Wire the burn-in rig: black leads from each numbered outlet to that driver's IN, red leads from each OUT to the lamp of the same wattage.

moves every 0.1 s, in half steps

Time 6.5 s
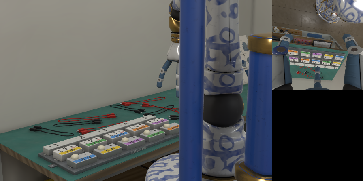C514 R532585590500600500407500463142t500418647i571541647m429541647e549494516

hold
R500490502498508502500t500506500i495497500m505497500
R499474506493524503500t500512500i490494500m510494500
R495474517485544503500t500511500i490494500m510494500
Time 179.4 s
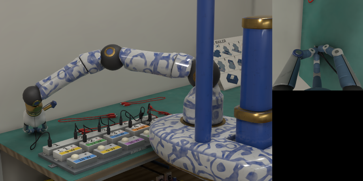C514 R392647672483574565519567428003t500494644i511503645m489503645e476567640

R502474498498500502500t500512493i473491481
R509462494490504508500e517462528
R521454486483508515500t500511494m528490480
R539452469475510522500
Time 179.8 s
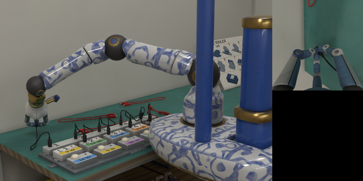C514 R395639670480578559511562422003t500494644i511503645m489503645e479559645

R559454451467514524500
R573458433460518527500
R581462420456520526500e579410544
R583468411452522525500t500510494i472491480m529491479e580422538
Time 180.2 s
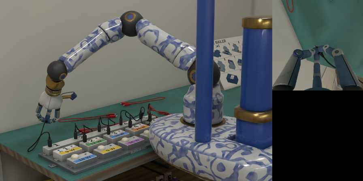C514 R410631654470587538490537408003t500495644i511503645m489503645e494538655

R580472406449524522500e578432530
R575474399445524520500e573444525
R572478396441526519500i472492481m528492480e569454522
R562482394438528514500e561468522
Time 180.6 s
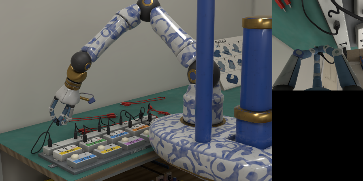C514 R426626633461591509469496405003t500495644i511503645m489503645e509525660

R552484392434528511500e548484524
R538490393431530507500t500509495i472492481e535502531
R524498403430528504500
R504512419433526501500
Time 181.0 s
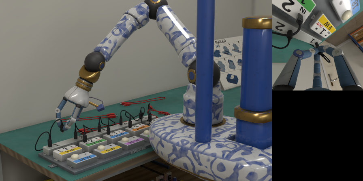C514 R433624611455586475452453426003t500495644i511503645m489503645e516523664

R494524438440522496500t500508496m529492480
R491530464456514495500
R493528484474506497500
R497520495488502500500
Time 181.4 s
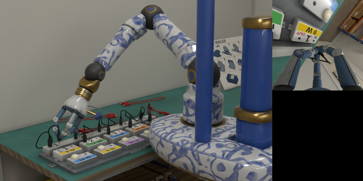C514 R432630603455578457444438446003t500495644i511503645m489504645e513534672

R498510498t500507496i471493480m529492479
hold
hold
Rt500506497m530492479
R500500500
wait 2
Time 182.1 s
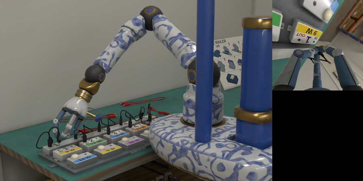C514 R432631603454578456444437446003t500494644i511504645m489504645e513535672

R499504494i471493479
R496510489500500498500t500505497
R498516491
R499518496i470493479m530492478
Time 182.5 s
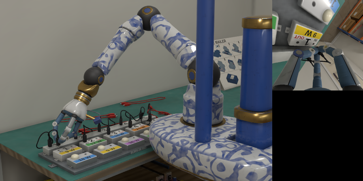C514 R431633601455578457443438446003t500494644i511504645m489504645e510534670

R500516498t500505498
R500514500m531493478
R500514500t500504498
R500514500e489494485
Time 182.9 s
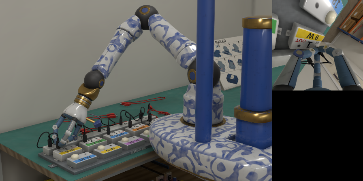C514 R431636601455578456444437446003t500495644i511504645m489504645e508533667

R500518500e488498487
R500520500t500503499e488502489
Re489504494
R498514500t500512492i476487483m524486483
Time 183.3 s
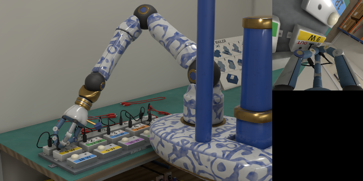C514 R432638601455578456444437446003t500496643i511505645m490506645e507533666

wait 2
Rm525487482
Ri475488483
Rm526488482
hold
Rt500508495i481491488m520491488
R500504500t500503499i493497497m507497497e501506504
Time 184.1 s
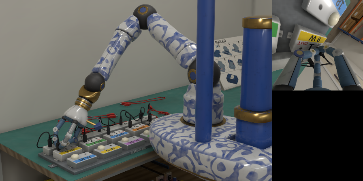C514 R432638601455578457444437446002t500497642i511504645m489505645e506533665

R502498500t500499500i501500500m499500500e506508509
R505490503t500498500i501501500e512502513
R509480506t500498500i501501500m499501500
R512468511t500497500i501501499m499501499
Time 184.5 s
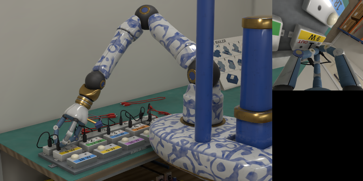C514 R433636602455578457443438446006t500495642i513505646m486505646e509533668

R515458515498504500500t500492501i504503500m496503500
R518446524488520489500t500490502m496504500
R520442533476540479500t500490503i503503501m497503501
R520446553463558470500t500493503i501502501
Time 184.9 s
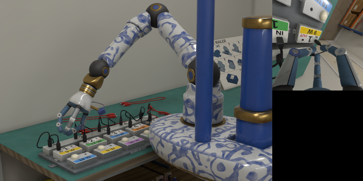C514 R436625607454578457431439461018t500486644i516508646m483509646e520532675

R521454569456568465500t500495502i501502501m500501501
R522468584451574460500e577520542
R522480592451576460500e572522537
R522492596451576460500
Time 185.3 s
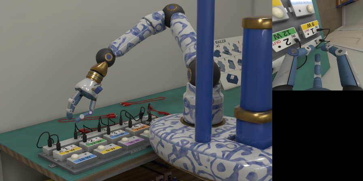C514 R440618622454577456412455514023t500481646i517509646m483510647e536534683

R521500600451574460500
R518508602451574460500
R518516602453574458500
R519520600453574458500
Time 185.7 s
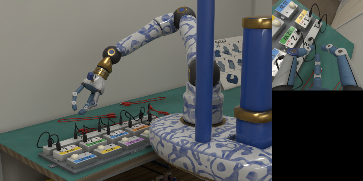C514 R444619646453576455433502575023t500481646i517509646m483510647e547537686

R518524602451574458500
R516530601451574460500e514520511
R515536597453574458500e504520511
R513542588453574458500
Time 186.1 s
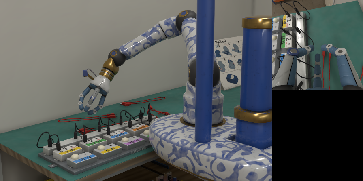C514 R447625667452575455489546588023t500481646i517510646m483510647e550541689

R509546579453572460500
R502552564455568462500
R497554544460558465500
R491544523475542474500
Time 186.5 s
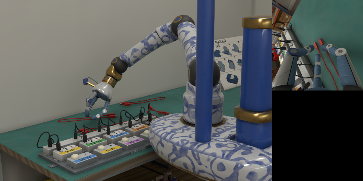C514 R448636681451574454544567560023t500481646i517510646m483510647e545546691

R491534504487524485500
R495520497495510495500
hold
hold
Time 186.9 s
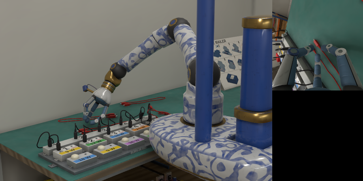C514 R446641681451574454555567550023t500481646i517510646m483510647e542548691

R500500498
hold
hold
hold
R481506482500496500500
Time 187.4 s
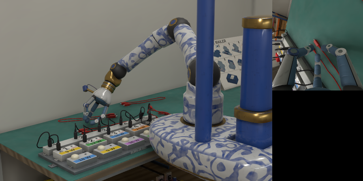C514 R446641681451574455555567550023t500481646i517510646m483510647e542548691

R464514464500494500500
R465524469
R481528484
R491524494
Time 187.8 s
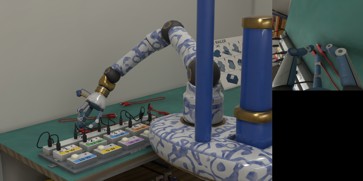C514 R441646676452574453553567552023t500481646i517510646m483510647e535551691

R496516497
R500510500
Rm499501500
Rm499503500
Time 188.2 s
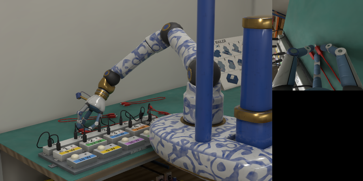C514 R440647675452574453553567552021t500481646i517508646m483507646e535552691

Ri500503501m499504501
Ri501504501
Rm499504501
Rt500502500i498502501m501502501
R500506498t500505500i496500501m504500501
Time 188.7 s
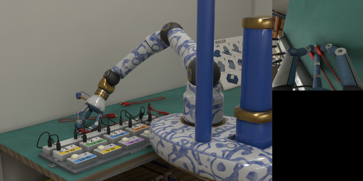C514 R440647675452574453553567552021t500481646i517508646m483508646e535552691

R500508498e502508502
Rt500505500i496500501m504500501e504508503
R498506500t500505500i496500501m504501501
R498506500t500505500i500503501m500503501
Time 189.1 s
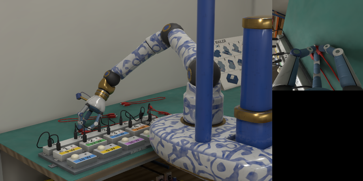C514 R440648675452574453553567552012t500486646i513504646m487504646e535553691

Rt500505500
Rt500503498i494500498m506500498
R500506498t500511494i484494492m516494492
Rt500518488i475489484m525489484
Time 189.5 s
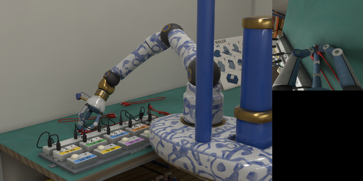C514 R440648675452574453553567552007t500490646i511503646m488503645e535554691

Rt500520488i474488482m526489482
Rt500519488
Rt500517490m525490483
Ri474489482
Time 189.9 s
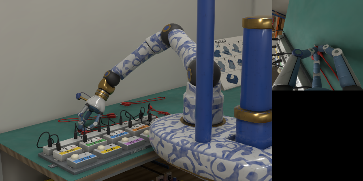C514 R440648675452574453553567552004t500492644i511502645m489502645e535554692

hold
R500504500502498498500
R500500500
R500492498
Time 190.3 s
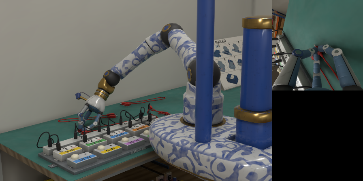C514 R440648675452574453553567552003t500493644i511502645m489502645e535553691

R502484498t500514491i473489481m526490482
R500474500502500498500
R493460495511494496500t500511493i473489480
R482450486522484494500
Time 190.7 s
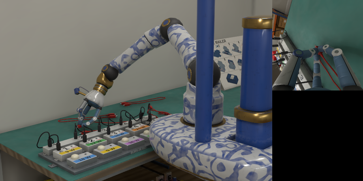C514 R439641675455578456552563558002t500495643i511503645m489503645e534548689

R466446465534470493500
R452446443543460488500
R450452423547452487500t500510494i472489479m527490481e416430412
R457458410551446490500e423438405
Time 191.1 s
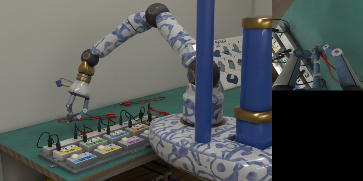C514 R431631662472592472532537587002t500495643i511503645m489503645e519532674

R469466398552442494500e435438399
R480472386553440498500t500509495i471490479e446438391
R495478385553440500500
R506482387552442504500
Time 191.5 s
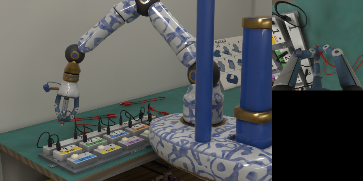C514 R428626640479598499490499599002t500495643i511503645m489503645e508519652

R519486385554446507500
R528492391553450509500m528491480
R537498397555454509500i470490478e503468374
R542506404553458509500t500508496
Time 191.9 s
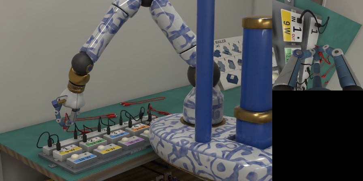C514 R435624618468591527457460581002t500495643i511503645m489503645e508509624

R539516418549466508500
R533522435544474507500
R523526458532482504500
R513526478520488502500
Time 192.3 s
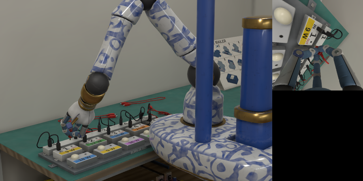C514 R441629607457579544447439558002t500495643i511503645m489503645e505511607

R505518493
R503508496
R502504498
Rt500507496i469490477m529491479
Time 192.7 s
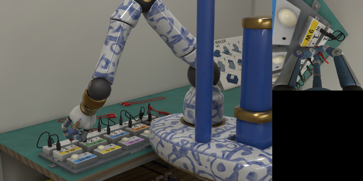C514 R441631607457578545446437556002t500495643i511503645m489503645e502513605

hold
hold
Rt500506497i470491478
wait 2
R498500508505500493500i469491477
R495504515509500487500
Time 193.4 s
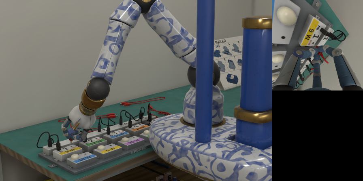C514 R441631608459578547444438555002t500495644i511503645m489503645e502513605

R496512511506500491500t500505498m530492479
R499516504
R502516500502500500500
R500514500
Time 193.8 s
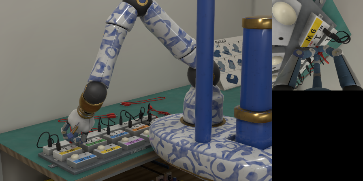C514 R441634609461578549443438553003t500495644i511503645m489503645e499516605

R500514500
R500514500
R500516502
R500518502
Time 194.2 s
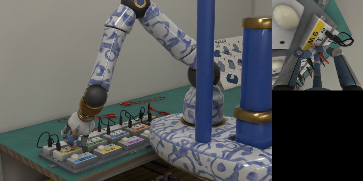C514 R441637608461578549443438553002t500495644i511504645m489504645e497517604

hold
hold
R500508502i468490476
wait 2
R500504502t500502499i483494490m516494491
R500498500t500499500i499500500m501500500
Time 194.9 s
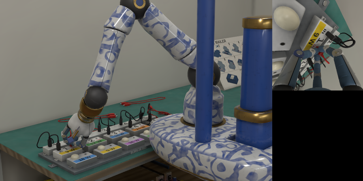C514 R441637608461578549443437553002t500496643i511504646m489504645e497518604

R503490495i501500500m499500500
R506480491t500498500i501501500m499501500
R511466486t500498500i501501499m499501499
R513456484498502500500t500497500i502502499m499502499
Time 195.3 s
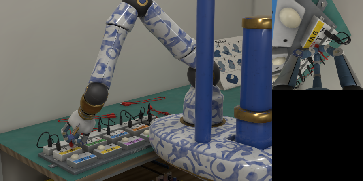C514 R442633607461578549443438553007t500494644i513505646m487505646e500515604

R514444493487508502500t500491501i504504500m496504500
R511432506473516503500t500490502m497504501
R514424529459528502500t500491502
R518424553447538500500t500495502i501502501
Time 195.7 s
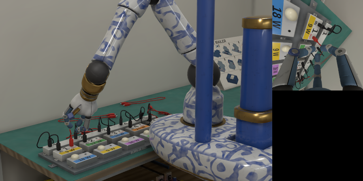C514 R445620607465585539451448570019t500484645i516508646m484509646e513505611

R519438577441546500500t500497501
R518456591438550502500
R516474603438556502500m499501500
R516486611440558502500
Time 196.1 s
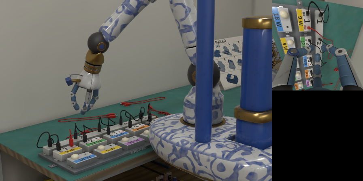C514 R449610625473596509483486597022t500481646i517510647m484509646e529499624

R518502616444560505500
R519516618445560507500e518518593
R518528616447558510500e518530612
R518538614449554512500
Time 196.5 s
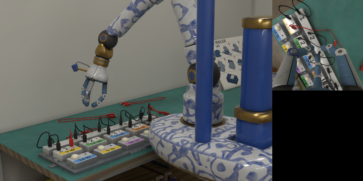C514 R452613648468593483525526593023t500481646i517510647m483510646e533502643

R517550607448552514500
R514558601450548514500
R509568587452540515500
R504572572454534515500
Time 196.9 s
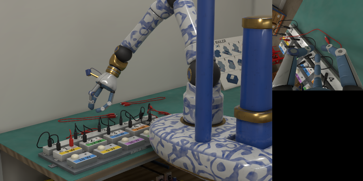C514 R454625669450579465549559564023t500481646i517510647m483510646e540518671

R498570551460526514500
R494564529469518510500
R491552513480512506500
R491536502491506504500
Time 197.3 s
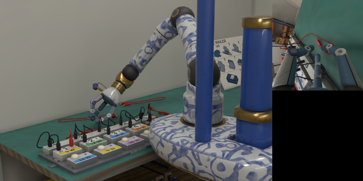C514 R453638676439565455552576540023t500481646i517510647m483510646e545538687

R495518497498502502500
R496508497
hold
hold
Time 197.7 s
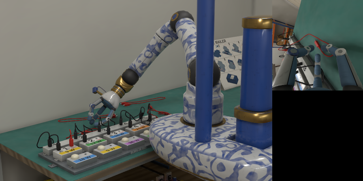C514 R452641675438564455552576538023t500481646i517510647m483510646e545541688

hold
R478508477500498500500
R459518459500496500500
R462526466
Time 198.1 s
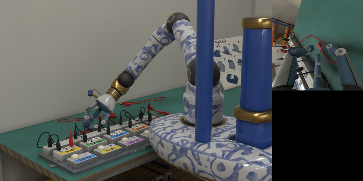C514 R447643670439565454551576539023t500481646i517510647m483510646e541542688

R479528484
R491524494
R496518497e500522508
hold
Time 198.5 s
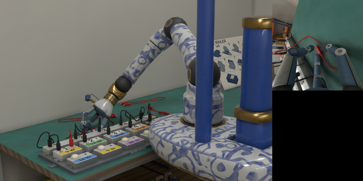C514 R445647669439565454551576539022t500481646i516508646m483508646e538547690

R498506498m500501501
R498504498
Ri501503501
Rt500502500i498502501m502501501
R498506498t500504501i496500501m504500501
